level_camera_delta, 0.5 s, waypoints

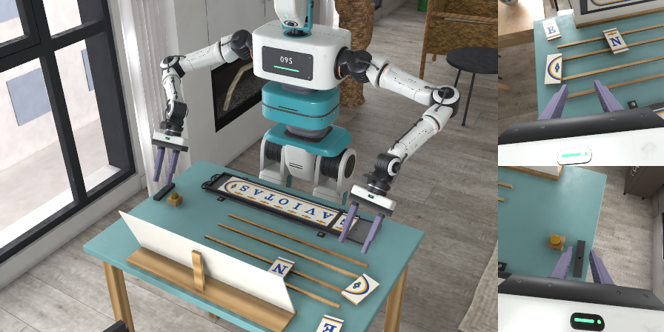R -356 1109 1720, -25 84 -49, -89 0 46, 42. L 271 1100 1319, -42 79 -44, -77 -5 63, 66. Base. Camera 1168, -2 52 85, 100 4 0

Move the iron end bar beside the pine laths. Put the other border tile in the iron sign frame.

R500503500 L504507371502511504500 B500500500
